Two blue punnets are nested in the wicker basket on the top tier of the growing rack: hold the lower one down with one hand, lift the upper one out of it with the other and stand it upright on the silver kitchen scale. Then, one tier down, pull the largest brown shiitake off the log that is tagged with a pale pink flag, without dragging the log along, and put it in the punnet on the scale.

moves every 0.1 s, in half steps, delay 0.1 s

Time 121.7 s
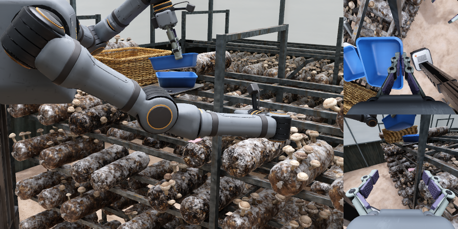C515 R541586561455511588589511544106e489563488 L508544622533594498487503401001e427538647

R545558404489526494500 L536458678513446488500
R541558401487524495500 L526458679514444488500
R536558399487524495500 L511458679514442488500
R534556399484522493500 L499460680517440489500
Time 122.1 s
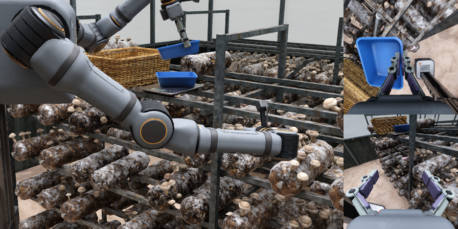C515 R548596545468519593595511531106e487568479 L514538651538592514517508402001e429536648

R528550404486520493500 L483460680517438489500
R521542415487518495500 L471462681516436491500
R514530434490514496500 L455468681512434493500
R507522454492510497500 L447476680508430494500
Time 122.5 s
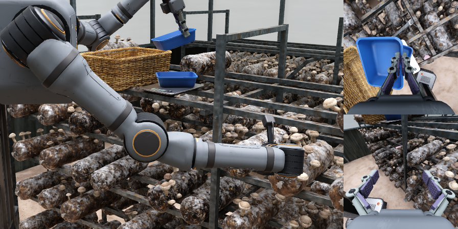C515 R552603532478527594598510520106e485572471 L511531679535588532549512413001e431534648

R504510472 L434486676506426498500
L423494670502422499500
L412502653495418504500
L401510634490416506500
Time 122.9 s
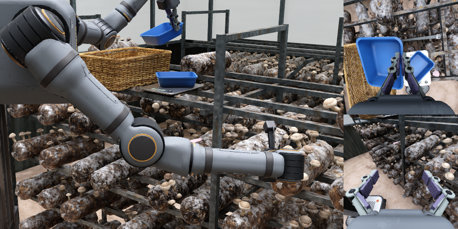C515 R553605529481529594598509517106e484573469 L500529708521588543579511440001e439532646

L394518604483414511500
R496498495 L389526576477414514500
L387536546472418516500
L391550523472424516500
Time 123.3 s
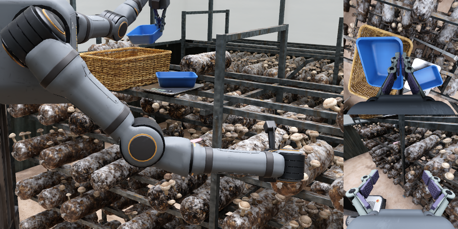C515 R553605528481529594598509517106e484573469 L484533724497593536598510481001e448521644

L407566506476436514500
L428582497480450510500
L450596495486466508500
L469604493
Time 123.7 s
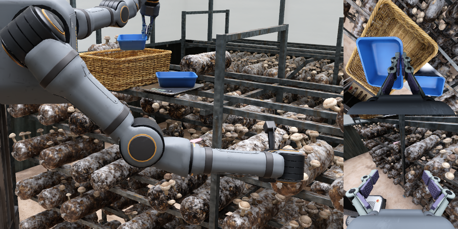C515 R553605528481529594598509517106e484573469 L471545726483596521598516510001e448515644

L484612493
L492612492
L494608492
L496596491
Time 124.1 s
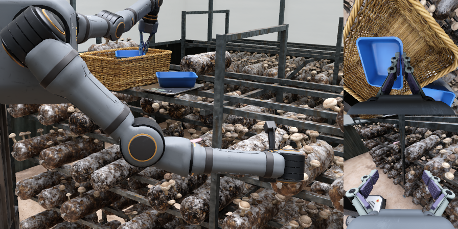C515 R553605528481529594598509518106e484573469 L470563726480596519598518513001e442528645

L494576492
L497556493
L497536493
L497520493
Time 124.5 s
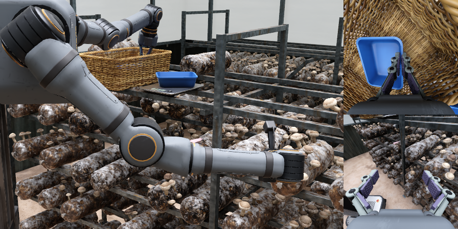C515 R553605528481529594598509518106e484573469 L469574725481596518598517513001e439534646

hold
L495502493500500500512
hold
hold
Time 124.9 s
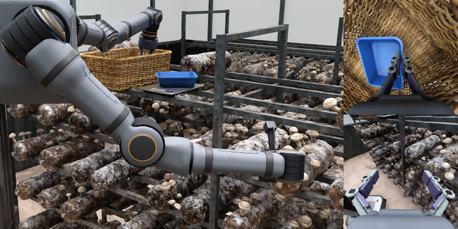C515 R553605528481529594598509518106e484573469 L469576725481596518598517513002e438534646

hold
hold
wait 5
R496496495 L495496493
R494496496 L494496492
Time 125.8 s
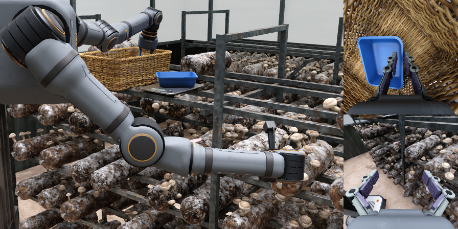C515 R553605528481529594598509518106e484573469 L469576725481596518598517513018e438534646

hold
hold
R497496497
hold
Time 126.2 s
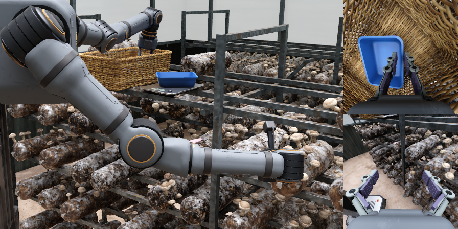C515 R552605528481529594598509517106e483574469 L469575725481596518598517513018e437535646

hold
L498484494
L498468494
L498440496
L498416496
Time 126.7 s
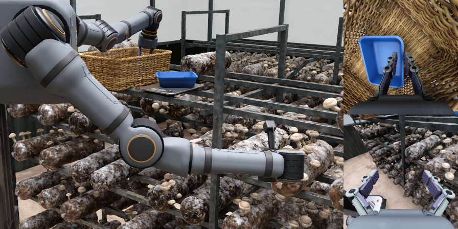C515 R553605528481529594598509518106e483574469 L469573725481596518598517513018e438533646

L502392495503500501500
L510380494505502502500
L531380492514510507500
L557390492525518513500
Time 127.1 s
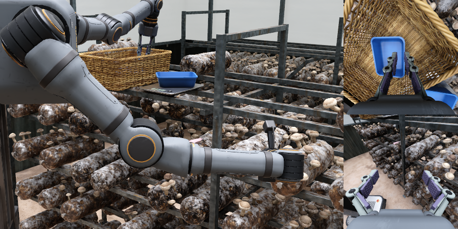C515 R553605528481529594598509517106e483574469 L471557725481596520598517513018e445525645

L591412491539528521500
L621434489552536526506
L642460483560542531500
L651480472566546535511
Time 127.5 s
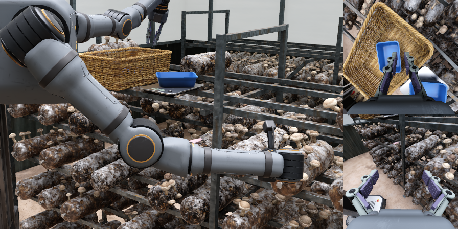C515 R553605528481529594598509517106e483574469 L485543724475588542597526503018e455527640

L647498459569548536500
L636512442570550538507
L617524422571550540500
L597532399570550543507
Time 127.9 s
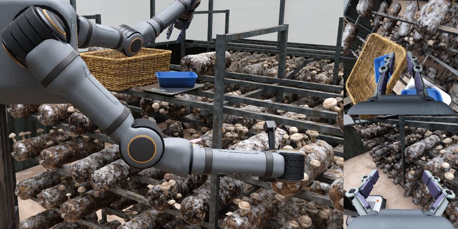C515 R553605528481529594598509517106e483574469 L508542718476560576589546492035e461545631

L569538374568548543500
L546540354566548544506
L519542336562548541500
L498540328559550538503
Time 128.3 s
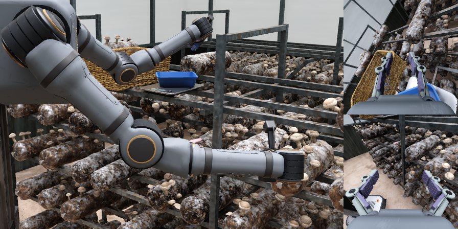C515 R553605528480529594598509518106e483574469 L520548699489523597573568492046e451568621

L479540323555552534500
L464538324550554531500
L454540324545554531500
L445542330542556533500
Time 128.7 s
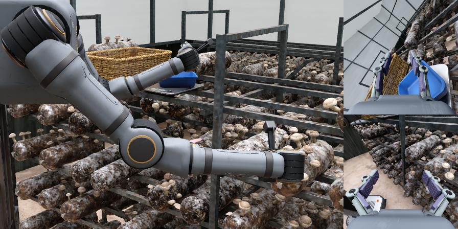C515 R553605528480529594598509518106e483574469 L517554672516494599557582496049e427585612

L438546333536556535500
L432552340533556538500
L427562350530554542500
L428576363530550546500
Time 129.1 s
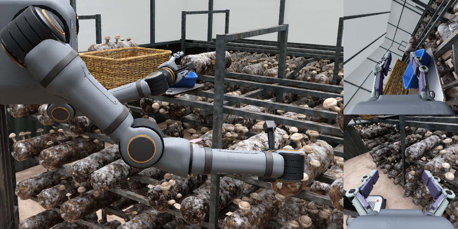C515 R553605528480529594598509518106e484573469 L508561646546481587540592499049e398588601

L439598383528548551500
L453620402527544554500
L473646429523540555500
L489662453518536555500
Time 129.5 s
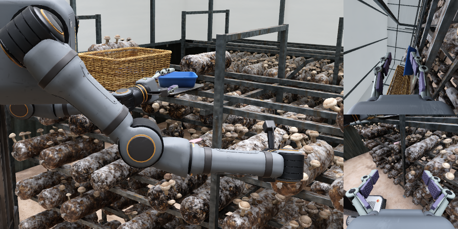C515 R552604528480529594598509518106e484573469 L499576628570485569514599507049e376580592

L502662473514530550500
L506648489511526543500
L506616498507520534500
L503582501505514524500
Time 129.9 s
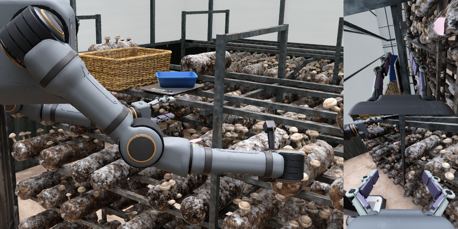C515 R553605528481529594598509517106e484573469 L499600624582499557490598515049e374579593

L500546500
L497522499
hold
hold
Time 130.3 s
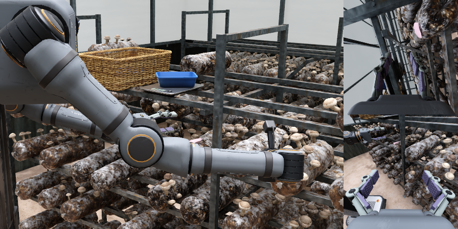C515 R553605528481529594598509518106e484573469 L500608625585505553484597518049e374579594

hold
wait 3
L499498503
hold
hold
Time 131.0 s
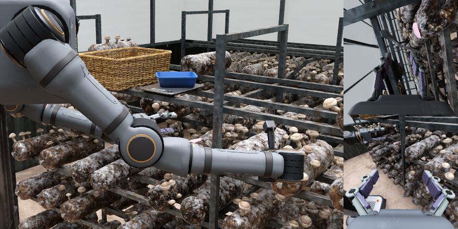C515 R553605528481529594598509518106e484573469 L500608625585505553483597518049e374578595

hold
hold
L509500511502502499500
L521502526
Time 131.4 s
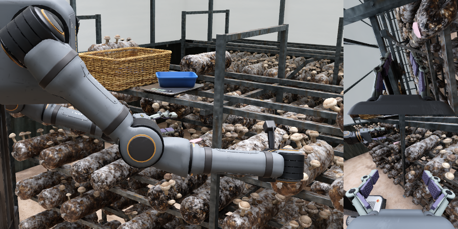C515 R553605528481529594598509518106e484573469 L500608625585505553483597518049e374578595

L541504548504502498500
L555504566504502498500
L565504579505502496500
L569504584505502496500
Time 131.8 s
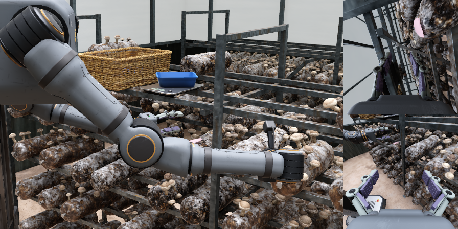C515 R553605528481529594598509517106e484573469 L508609634586503551485597520049e382580604

L569504584505502496500
L568504582505502496500
L568502582505502496500
L568504582506502498500
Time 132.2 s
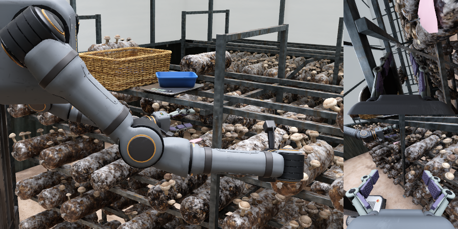C515 R553605528481529594598509517106e484574469 L519610647587499550488597523049e394582611

L568502576512502502500
L564504567518502506500
L561502553529504512500
L553502539537504517500
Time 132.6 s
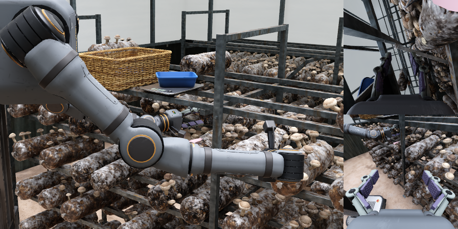C515 R553605528481529594598509517106e483574469 L530611659587496548487594531049e406584613

L547502526543504521500
L542504517544502523500
L538504513544502523500
L536504509544502523500
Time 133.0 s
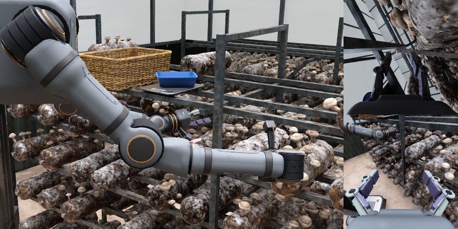C515 R553605528481529594598509517106e483574469 L538612663589494546478582553049e415585613

L538504504546502522500
L539502499546500522500
L541500494546500522500
L540500492545500525500
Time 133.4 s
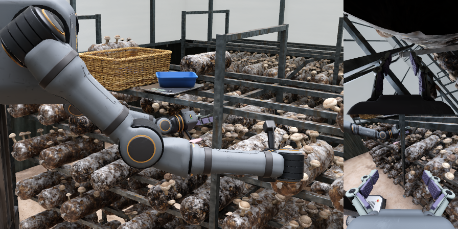C515 R553605528481529594598509517106e483574469 L544613664590494544470563572049e422585612

L539498490543500526500
L536496487542500528500
L531496485538498530500
L528494484536498530500
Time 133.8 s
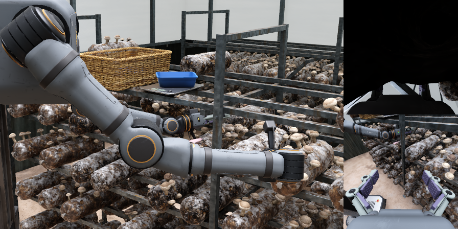C515 R553605528481529594598509517106e483574469 L551613662590497543462539584049e428586610

L524492484531500528500
L521492483526500526500
L515492485522502521500
L512494487515500515500
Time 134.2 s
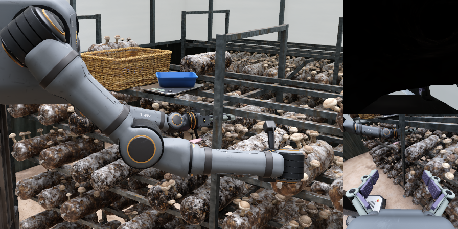C515 R553605528481529594598509518106e483574469 L555612660590504543457520588049e430586609

L507494491510500509500
hold
hold
hold
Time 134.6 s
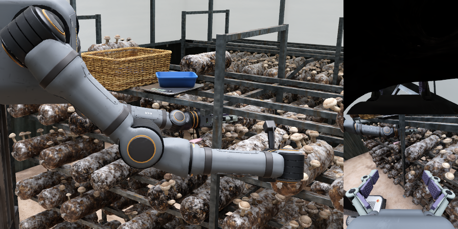C515 R553605528481529594598509518106e483574469 L556612659590505543456514589049e430586609

hold
hold
hold
L495494498
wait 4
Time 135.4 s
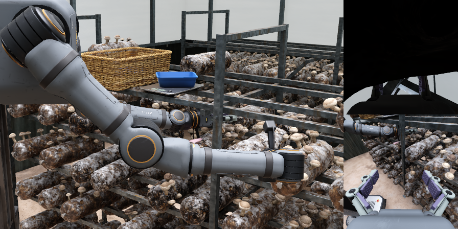C515 R553605528481529594598509518106e483574469 L556612659590505543456514589049e430586609

L497498499501500502500
L498500496500498504500
L498504496499496507500
L499506492497494508500
L499508492496494510500
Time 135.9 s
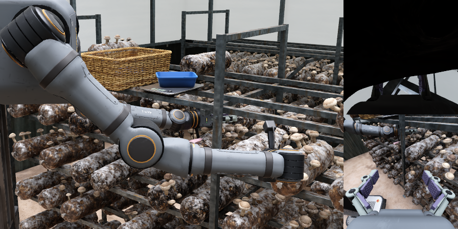C515 R553605528481529594598509518106e483574469 L556613659589507544455514588049e430586609

R497498497 L500510489496494512500
L500512489495494513500
L499516487495494515500
L499518487493492516500
